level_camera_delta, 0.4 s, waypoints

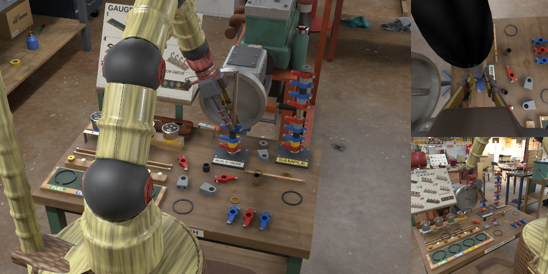R 95 892 1316, 43 90 -10, -24 1 -97, 25. Camera 1806, 1 59 81, 100 -2 0

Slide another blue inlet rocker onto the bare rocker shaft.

R500506500500502500490
